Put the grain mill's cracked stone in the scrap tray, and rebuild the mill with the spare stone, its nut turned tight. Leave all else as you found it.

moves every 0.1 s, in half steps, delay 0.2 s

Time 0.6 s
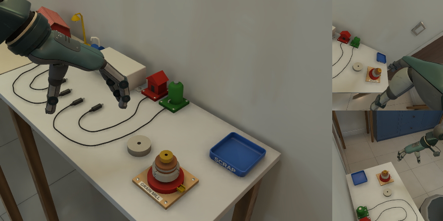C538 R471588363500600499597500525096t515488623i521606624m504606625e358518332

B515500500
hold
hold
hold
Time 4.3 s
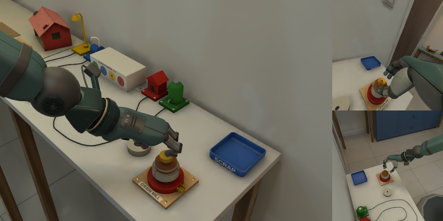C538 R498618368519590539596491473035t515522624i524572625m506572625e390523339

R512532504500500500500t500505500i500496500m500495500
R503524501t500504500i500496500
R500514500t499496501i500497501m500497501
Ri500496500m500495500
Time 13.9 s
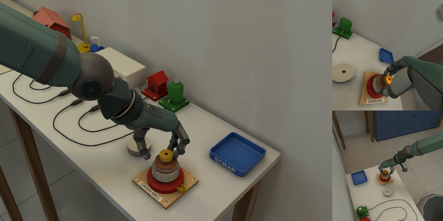C538 R499625375500600500596500527033t515524624i523570625m506574626e400528344

R538500455500510500500
R521500433500514500500m500501500
R499500429500512500500
R486500439499508498500t490510499
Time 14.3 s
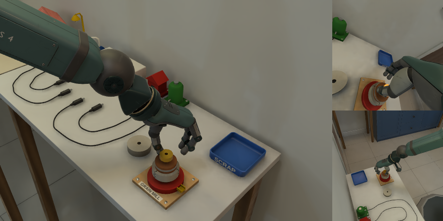C538 R507625372499600500597501523037t525518625i524570625m506570625e405530343

R483500468499504498500t496506499
R490498491t499501499
Rt501500500
hold
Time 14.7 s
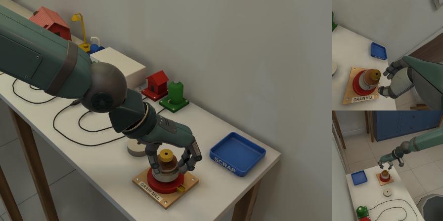C538 R505625362500600500598500517032t514524624i524570625m506570625e402528340

R496500502
R479500511501498502500
R460500525501494502500
R461500548500488500500
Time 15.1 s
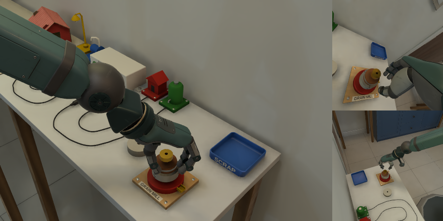C538 R504625362500600500598500517032t515523624i524570625m506570625e402528340

R476500568500484500500
R496502575499486503500i501488499
R513504564499490503500i500488499
R537502526500498500500i500497500m500492499
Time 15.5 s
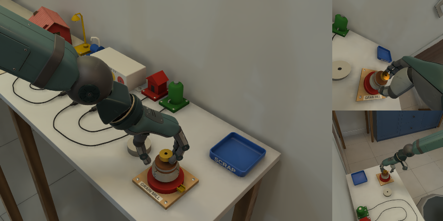C538 R499625370501600500597499524040t515523624i524578626m505578626e398526342

R549502487500506500500i500501500m500498500
R540500454500510500500
R521500435500514500500m500501500
R498498432501512497500t492504499
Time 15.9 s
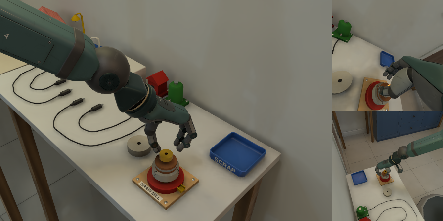C538 R506625375499600500597501525032t518522625i524569625m506569625e405530344

R485500446499508498500t491512499
R476498495498498501500t498505499
R480498536500490500500t501501500
R490500539500492500500t502505499i500497499m500497499
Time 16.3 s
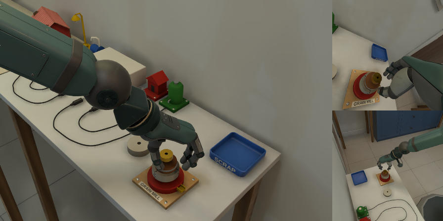C538 R506625363500600500598500518032t514523624i524570625m506570625e403528341

R495498524t501500500i500501500m500500501
R498498512t501507499i500497500m500497500
Rt501514497i499493499m500493498
R498500501500500500500t500498501i500500501m500500499
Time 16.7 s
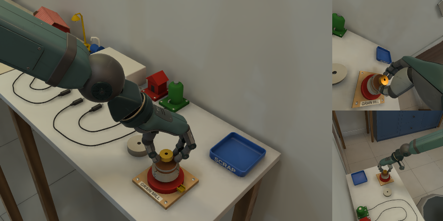C538 R503625369499600500597501523027t515526624i524569625m506569625e401528342

R500500500i500502501m500500501
Rt502515496i499492498m499493498
Rt504535485i498481494m499482493
Rt505540480i498479492m499480491
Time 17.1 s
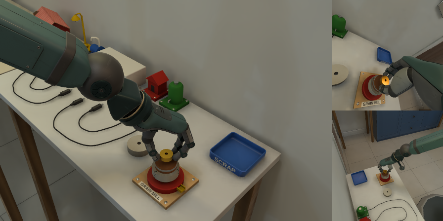C538 R503625370499600500597501523026t515527624i523568626m506567625e401528342

R500498500t504534484i498482494m500483493
R501496502t504533485
R501492502t503532486m499484493
R501488502t503527489i497486495m499486494
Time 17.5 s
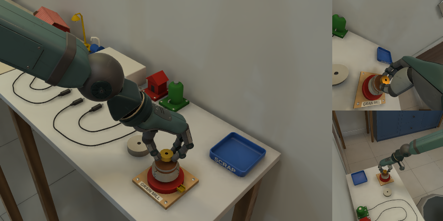C538 R503625370499600500597501523018t516531623i525565625m506564624e401528342

R500486500t503520493i497490497m499490496
R500484500t503515496i498493498m500493498
R500482500t502511497i498494498m500494498
R500486500t501510497i499495498m500495498
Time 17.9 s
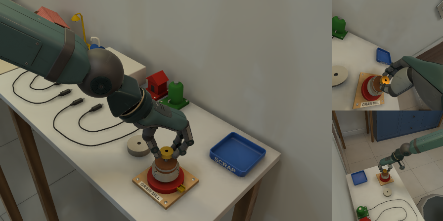C538 R503623370500600500597500523019t515531624i524565625m507564625e400527342

Rt501509498i499495499
Rt501513496i499493498m500494497
Rt502519494i499490498m499491497
R502500504t501514496i499494498m500494498
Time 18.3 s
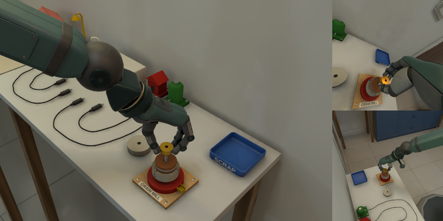C538 R503620370499600500597501523021t515529624i524565625m506564625e399527342

R507500523500496500500t501514496i499493498
R514500546500492500500
R522502571500488500500t501513496
R528504590499484498500
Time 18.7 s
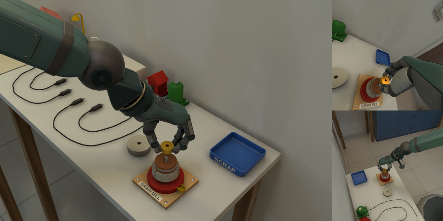C538 R503620372499600500597501524020t515530624i524565625m506564625e400527342

R529518598499484498500
R529536592502486499500t501515495m499493497
R522562571502490499500t502518495i498491498m499492497
R513580549502494499500t502520493i498490497m499490496
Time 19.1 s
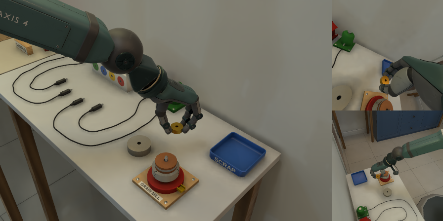C538 R510623392500600499594501535020t515530624i524565625m507564625e410535351

R504574526t502520493m500490496
R500560511
R499540503t502518494m500491496
R500524500t501514496i499492498m500493497
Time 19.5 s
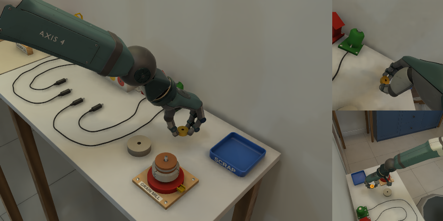C538 R513638401500600500592500539019t516531624i524565625m506564625e417542356

R500510500t500505499i500497499m500498499
Rt500499500i500501500m500501500
R500500500t500497500i500503500m500503500
Rt500496500i500505500m500504500
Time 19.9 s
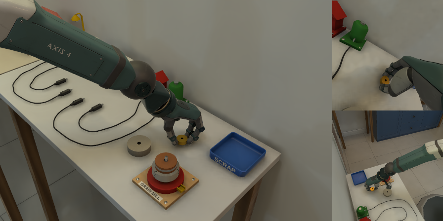C538 R513643401500600500592500539020t515530624i524565625m506564625e418543357

hold
Ri500501500m500502500
R500496500t500498500i499500500m500501500
R500476500m500501500
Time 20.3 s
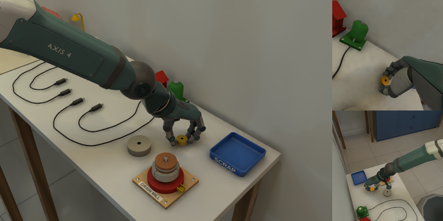C538 R513643401500600500592500539028t515526624i524570625m506568625e419543357

R499450498t500493500i500505500m500506500
R495424489t500488500i500511500m500512500
R491410473500502500500
R484422444500508500500
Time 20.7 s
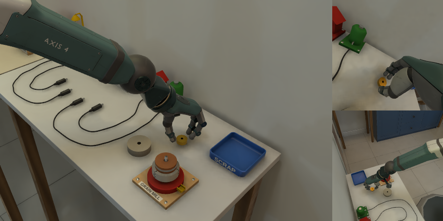C538 R512638401500600500592500539033t515523624i524571625m506571625e417541356

R476444419500512500500
R470472404500514500500
R468492399498516501500
R473514412499514503500
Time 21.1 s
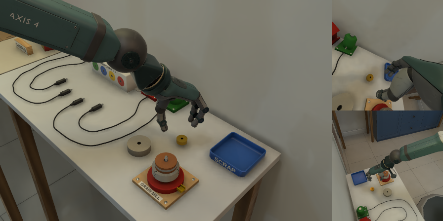C538 R509621390501600500594499534053t515513624i524581625m506581625e407532349

R480530430499512503500
R491540461
R498540484500502500500t500501500
R500528496t500507500i500497500m500498500
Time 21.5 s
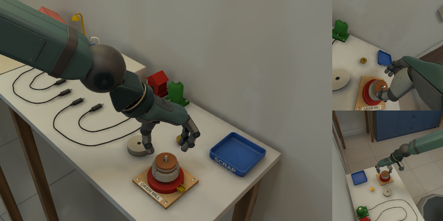C538 R503623372500600500597500524053t515513624i524581625m506581625e401528343

R502514499t500505500i500495500m500496500
R500506500t500505500i500495500m500495500
Rt500504500i500495500m500496500
Ri500495500m500496500
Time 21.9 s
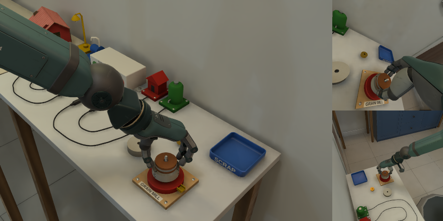C538 R503629370500600500597500523047t515517624i524578625m506580625e403529343

Rt500498500i500501500m500496500
Rt501508499i499496500
Rt502529492i498486497m500488496
R499498498t505545482i498476493m499480492
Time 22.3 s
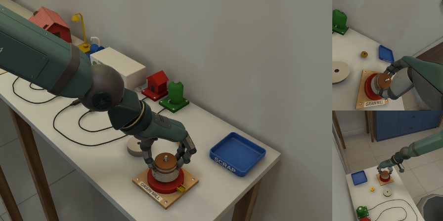C538 R503630370500600500597500523042t515518624i524576625m506575625e403529343

R500480500t505545480i498475492m499478491
R500462500t504542483i497476493m500479492
R500456500t503535488i497480495m500483495
R502460499t503528491i498484496m500486496
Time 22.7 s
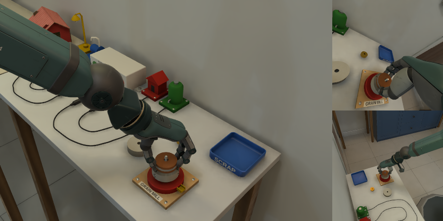C538 R503627370500600500597500523037t515522624i525574625m505574624e402528342

R502474499t502521495i499488498m500490498
Rt501513498i499492499m501494499
Rt501510498i499493499m501495499
Rt501509498i499494499m500496499
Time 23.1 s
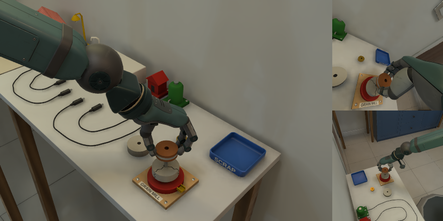C538 R503620370500600500597500523038t515521624i524574625m506574625e399527342

R496500502i499495499
R477500507500498500500t502514498i499492499m500494499
R455500512500494500500t502522495i498489498m500490497
R432500519500492500500t503529492i498485497m500487496
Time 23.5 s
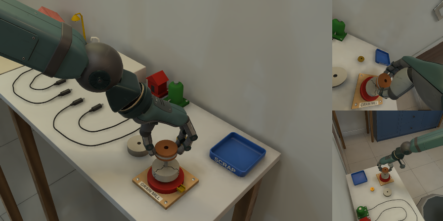C538 R502620370500600500597500523039t515520624i524574625m506574625e399527342

R415504524500490500500t502521495i498488498m500491497
R409520526500490500500t502519496i498489498
R414540526501490502500t502520495
R437566521501492502500t502521495
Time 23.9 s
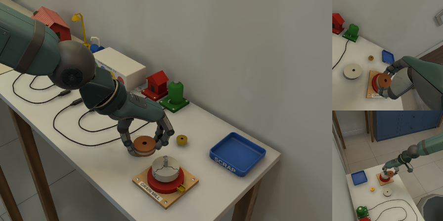C538 R489621374501600500596500528038t515521624i524574626m506574625e389523341

R462580513500494500500t502519496i499490498m500492498
R483574507t501515497i499491498m500494498
R495556504t501514497i499492498
R499536503
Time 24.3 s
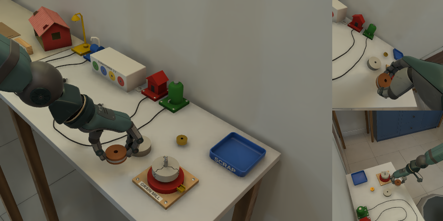C538 R475634377501600500594499534038t515521624i524574626m506574625e387522342

R500520500t501511498i499494499m500496499
R500510500t500504500i500498500m500499500
R500504500t500499500i500501500m500501500
Rt500497500i500503500m500503500
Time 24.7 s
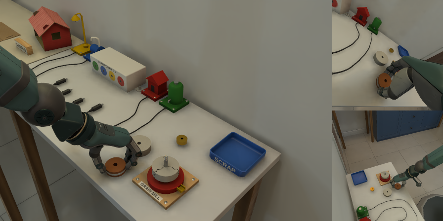C538 R475642378500600500594500534039t515520624i524574625m506574625e393524344

Rt500496500i500505500m500505500
hold
Rt500497500i500502500m500501500
R500496500
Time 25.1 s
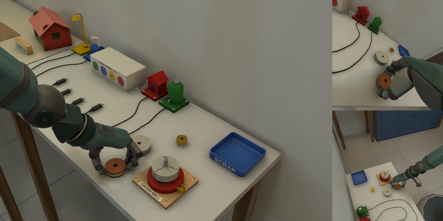C538 R475643378500600500594500534045t515517624i524577625m506577625e393525344

R500478500t500499500
R502454499t500495500i500505500m500506500
R506430498t500492500i499508500m500509500
R516416496500502500500
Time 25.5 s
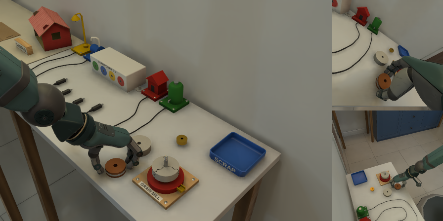C538 R475641378500600500594500534049t515514625i524579625m506578625e392524344

R540422488501506502500
R566440482499510503500i500501500
R587466475500510500500
R593488473499510498500
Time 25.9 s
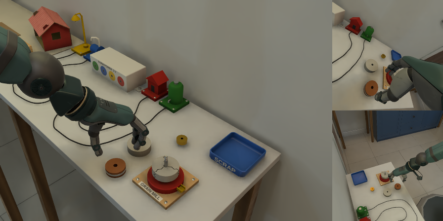C538 R479625377500600500595500532065t515507625i523587625m506587625e385521341

R586510474500510500500
R571524478500508500500
R542538485
R514546492
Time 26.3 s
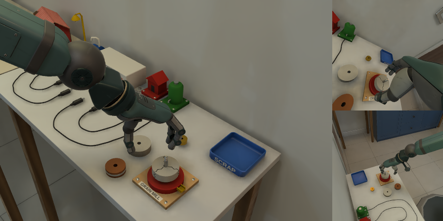C538 R497621372499600500597501525066t515506625i524587625m506587625e396525342

R501546497
R499540498t500501500
R499526498t500508500i500497500m500496500
R499512498t500504500i500496500m500495500
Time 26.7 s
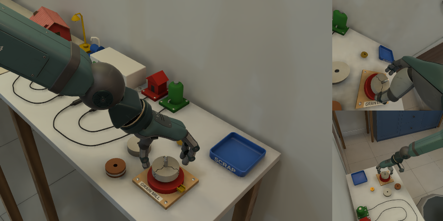C538 R503630370500600500597500523066t515506625i524587625m506587625e404529343

R500506500t500504500i500495500m500495500
Rt500504500i500495500m500495500
Ri500495500m500495500
Rt500499500i500499500m500499500
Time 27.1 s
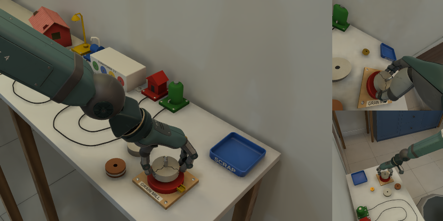C538 R503634370500600500597500523057t515511625i524583625m506583625e406530343

Rt501519497i499491499m500492498
Rt503538490i499481497m500482495
R500496500t505551481i498474494m499475492
R500480500t505546484i498476495m499477493
R500464500t504542486
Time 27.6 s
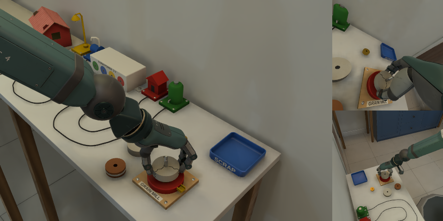C538 R503634370500600500597500523049t515516624i524580625m506580625e406530343

R497452499t503536489i498480496m500481495
R500448500t502528493i498484497m501485496
R500454500t501521496i498488499m501489498
R503462501t501514498i498492499m501492499
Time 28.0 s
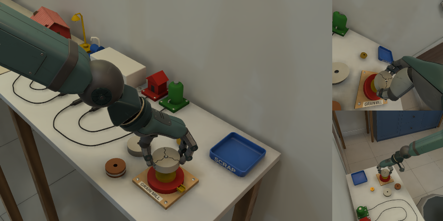C538 R503625370500600500597500523050t515515624i524580625m506579625e401528342

R519480510t501511499i499494500m500494500
R540494518t501508499i499495499m500495499
R563502528500498500500t501510499i499494500m500494499
R578500537500496500500t501517498i499491499m500492498
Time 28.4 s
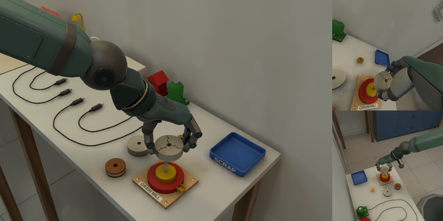C538 R505620371500600500597500523051t515513624i524580626m506580626e401527342

R586500541t502526495i499487498m500488497
R591502543501496497500t502531493i498485497m500485496
R591506543
R588512542t502528494i498486498m500487497
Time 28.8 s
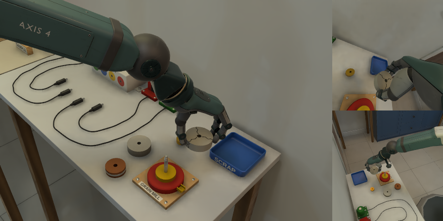C538 R522620379499600500597501525050t515514624i524579625m506579625e413536346

R580528539500498500500t502526495i499487498
R569544532t502524495i499488498m500488497
R545552521501498497500t501522497i498489499m500490498
R522548511t501520497i498490499m500491498
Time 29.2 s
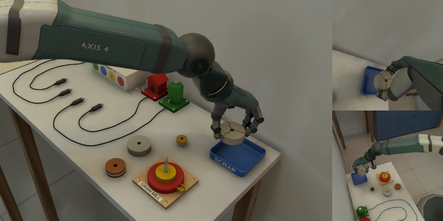C538 R541625388499600500596501527050t515514624i524579625m506579625e429553352

R506528504t501518497i498491499
R501510502i499491499
hold
R500498500t501522497i499489499m500490498
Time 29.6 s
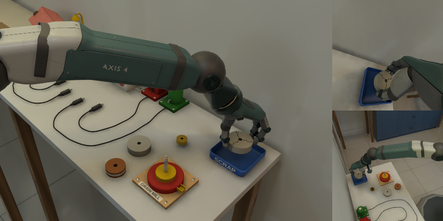C538 R545633390500600500596500528051t515514624i524580625m506579625e435563354

Rt501524496i498488499m500489498
R500502500i498488498m500489497
R499514498
R499526498t502523496
R502532499
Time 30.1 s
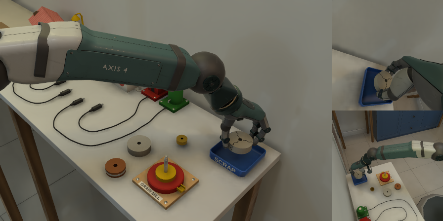C538 R545633390500600500596500528050t515514624i524580626m506579625e435563354

R500530500
R500524500
R500514500t501518497i499491499m500492498
R500506500t500506500i500497500m500497500
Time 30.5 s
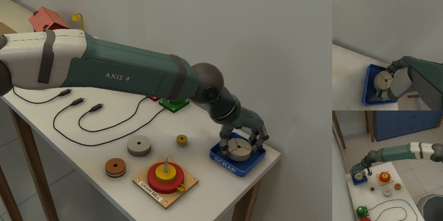C538 R545640390500600500596500528050t516514624i524579625m506579625e436565354

R500502500t500499500i500501500m500501500
Rt500497500i500503500m500503500
Rt500497500i500504500m500503500
hold
